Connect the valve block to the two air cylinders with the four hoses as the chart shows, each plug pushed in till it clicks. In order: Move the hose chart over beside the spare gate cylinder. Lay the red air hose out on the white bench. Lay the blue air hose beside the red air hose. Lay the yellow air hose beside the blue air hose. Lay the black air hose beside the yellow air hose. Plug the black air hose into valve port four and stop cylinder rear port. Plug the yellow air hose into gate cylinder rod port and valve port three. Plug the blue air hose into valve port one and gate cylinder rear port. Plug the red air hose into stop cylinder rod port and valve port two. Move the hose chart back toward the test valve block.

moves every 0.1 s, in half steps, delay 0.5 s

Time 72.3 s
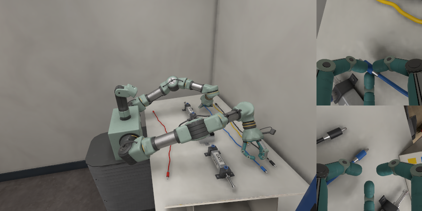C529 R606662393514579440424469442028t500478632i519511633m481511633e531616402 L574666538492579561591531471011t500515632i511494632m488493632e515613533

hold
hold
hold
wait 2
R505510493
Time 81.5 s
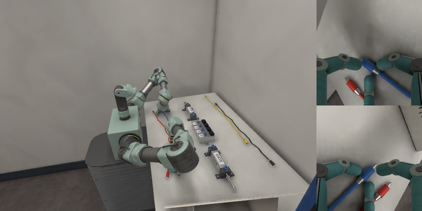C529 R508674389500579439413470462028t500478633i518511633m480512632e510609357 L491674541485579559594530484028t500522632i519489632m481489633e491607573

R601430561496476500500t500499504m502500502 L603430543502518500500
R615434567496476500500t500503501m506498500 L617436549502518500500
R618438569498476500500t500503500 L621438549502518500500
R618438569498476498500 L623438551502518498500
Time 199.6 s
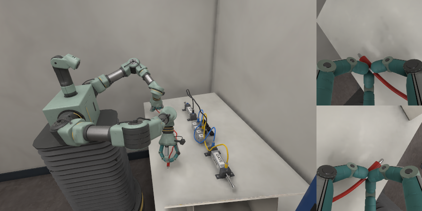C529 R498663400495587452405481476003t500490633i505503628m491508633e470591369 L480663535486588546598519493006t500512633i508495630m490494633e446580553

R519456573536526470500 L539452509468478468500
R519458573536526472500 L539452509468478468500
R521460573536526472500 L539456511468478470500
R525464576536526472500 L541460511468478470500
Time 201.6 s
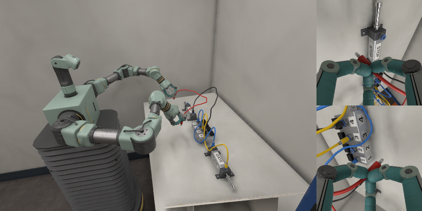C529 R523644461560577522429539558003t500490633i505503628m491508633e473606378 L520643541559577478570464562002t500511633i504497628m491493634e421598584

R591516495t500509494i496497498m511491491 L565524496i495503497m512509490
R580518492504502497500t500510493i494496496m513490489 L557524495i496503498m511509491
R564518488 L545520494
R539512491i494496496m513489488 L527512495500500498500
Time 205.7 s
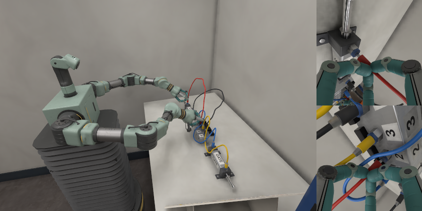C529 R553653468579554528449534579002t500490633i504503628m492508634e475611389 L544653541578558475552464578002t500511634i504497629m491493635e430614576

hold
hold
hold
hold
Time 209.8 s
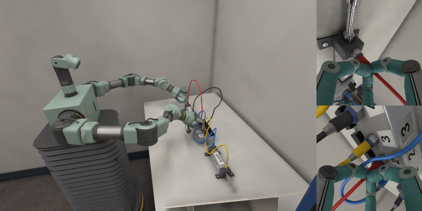C529 R553655467579555528449534579001t500491633i504503628m492509634e475606389 L544655542577558475552465578001t500510634i504497629m492492635e430615576

R498496498t500498498i505502502m501496495 L496496498t500504497i507497501m498503494
Rt500492500i511505504m493500498 L496498498t500512500i514492504m490497497
Rt500491500i511506504m492501498 Lt500513501i514492504m489497498
Rt500490501i510505504m492501500 Lt500510501m490496501
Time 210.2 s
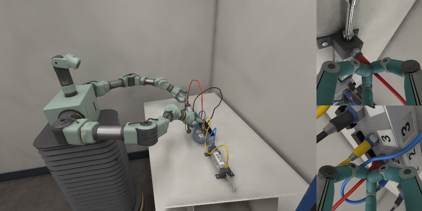C529 R553655467579555528449534579001t500491633i504503628m492509635e475606389 L544655542577558475552464578001t500509634i504497629m493491635e430615576

Rt500492501i507504503 Lt500504499i505497501
Ri503501501m499500500 Lt500500499
R499498494t500495501i500500501
Rt500495501i499499500
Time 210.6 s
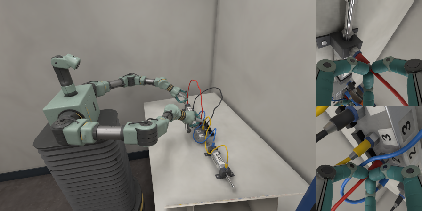C529 R553654467579555528449534579008t500488632i509505630m490508632e475607389 L544654542578558475552464578013t500516632i511493631m489492631e430615576

hold
Rt500496502
hold
hold
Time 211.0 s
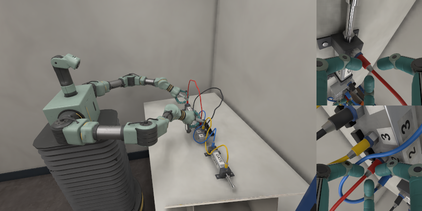C529 R553655468579555528449534579021t500482632i517509633m484509633e475607389 L544655542577558475552465578028t500522632i519489632m481489632e430615576

R472492482498500500500t500497502e498484484 L466490498500498500500
R445484473494498497500e497450475 L437482500500496502500
R418478463482492496500t500498502e493406473 L409476501499490504500
R404476462469486494500t500493501i504503499m496502500e490380487 L399468499499482506500t500501500i501499500m499500500
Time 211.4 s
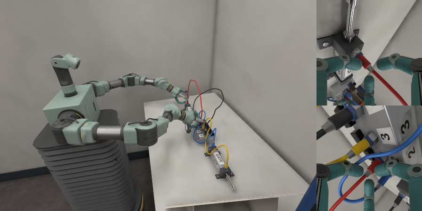C529 R553655468579555528449534579021t500481632i516509633m484509632e475607389 L544655542577558475552465578028t500522632i519489632m481489632e430615576

R404474460459480493500t500497500m496503500e486382496 L404462498501476508500
R411470455455478492500t500499499e481392492 L414452497501472508500
R421464452452476494500i502501500 L428436495501470508500
R428456447454474494500 L440422493499470510500
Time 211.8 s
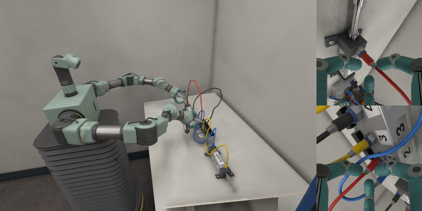C529 R549653466579554528449535578022t500479633i516509633m484509632e475605387 L539654542577559476551465578028t500522632i519489632m481489632e428615578

R434448445454474494500 L449408492499472510500
R439442444456472495500e474442481 L455402490499472510500e508438497
R442436444456470495500e458416464 L457400491501472510500
R449432443458468495500e454424450 L459400493501472510500
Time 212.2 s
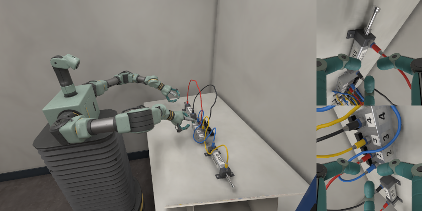C529 R535649460579556525443552564030t500476633i519511632m481511632e473586384 L525648542577562485543467584029t500523632i520488633m480489632e418611585

R455426440458466495500e447428443 L460402497501472508500
R459422438460466495500e445446429 L461402503501472508500
R463416439461464493500e441452424 L463402509501474508500
R465416441463464493500e441464422 L464402516501474510500
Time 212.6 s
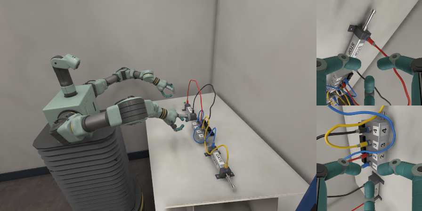C529 R525642452578559522438567541030t500477633i520511632m481512632e468573380 L517635542576565497531469590030t500523632i520488633m480489632e416604587

R467416441463462493500e438468420 L463402520501474510500
R469418444463462491500e439478422 L465404524499474508500
R469418444465462492500e437482426 L464406526499474508500
R469420444465462490500e439490428 L466406526499476508500
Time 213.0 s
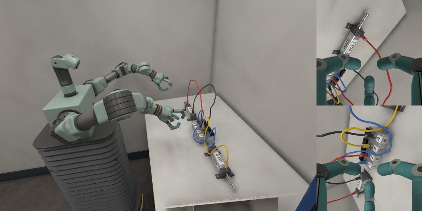C529 R518631443576561522435575514030t500477633i520511632m481512632e461561371 L511620542573568508518470594030t500523632i520488633m480489632e418594586

R469420446465462490500e436488431 L466408526501476508500
R471422446465460490500e438496434 L466408526501478506500
R471422446465460490500e441502438 L466410526501484504500
R470424448467458490500 L466412526
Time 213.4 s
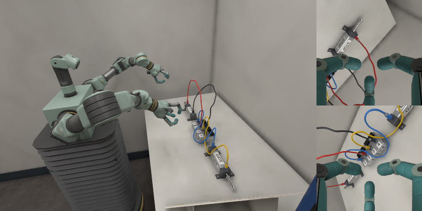C529 R513618434574563525439578485030t500477633i520511632m481512632e451555359 L505606546567572517506471595030t500523632i520488633m480489632e418583584

R470424448467458488500e447514443 L468412526500496502500
R472426450468458486500e450516447 L468414528
R472428450468460486500e456520452 L468416528
R472428450470460486500e461524457 L468418526
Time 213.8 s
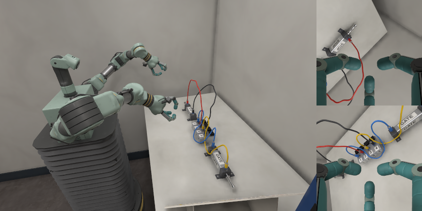C529 R509607426572564528448575459030t500477633i520511632m481512632e440553347 L500592550562574525496471596030t500523632i520488633m480489632e416573581

R474430450470460486500e463520461 L468418526
R472430450470458484500e464518465 L469418524
R474430450470458482500e468516470 L469418524
R474432452470460482500e475522473 L471422525
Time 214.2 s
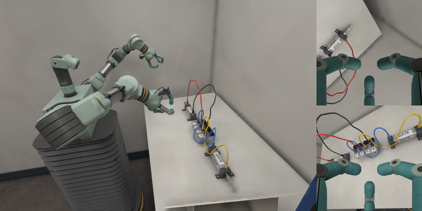C529 R504595418569565532465569437030t500477633i520511632m481512632e431555338 L495579554560575527493471596030t500523632i520488633m480489632e412566580

R475438457477470487500 L473428523
R478446463485480492500 L475436521
R483462476 L482454514
R490476487
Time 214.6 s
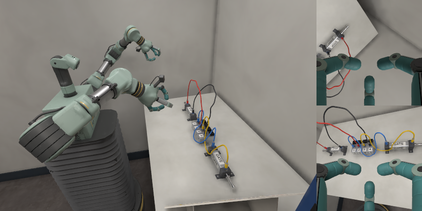C529 R501585410567565536485560421030t500477633i520511632m481512632e425558331 L491567558560575527493471596030t500523632i520488633m480489632e408560579

hold
hold
hold
hold
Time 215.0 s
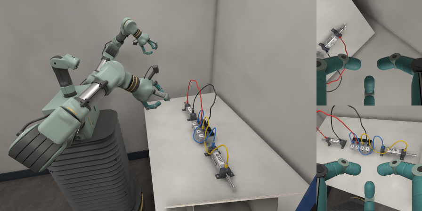C529 R497575403565565540503550414030t500477633i520511632m481512632e420561327 L487555562560575527493471596030t500523632i520488633m480489632e404553577

hold
hold
L496498501
R498498502
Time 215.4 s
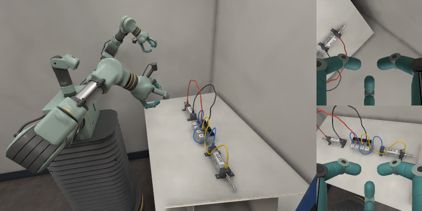C529 R496574403565565540503550413030t500477633i520511632m481512632e419561327 L486554563560575527493471596030t500523632i520488633m480489632e404553576

L498498504
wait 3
L496498499
hold
B501498500
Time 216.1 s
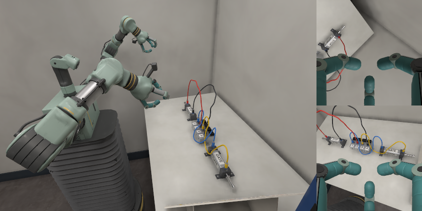C529 R496574403565565540503550413030t500477633i520511632m481512632e419561327 L486554563560575527493471596030t500523632i520488633m480489632e404553576

B504490500
B508479500
B512467500
B516457500
B519448501
B522441501
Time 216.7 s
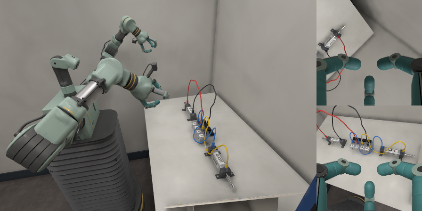C529 R496574403565565540503550413030t500477633i520511632m481512632e419561326 L486554563560575527493471596030t500523632i520488633m480489632e404553576

B523436501
B525433500
B525432500
B525433500
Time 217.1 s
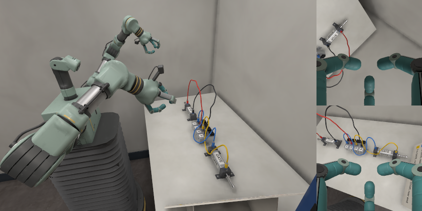C529 R505574387565565540503550413030t500477633i520511632m481512632e428561310 L495554547560575527493471596030t500523632i520488633m480489632e412553560

B523436501
B522442501
B519449500
B515458500
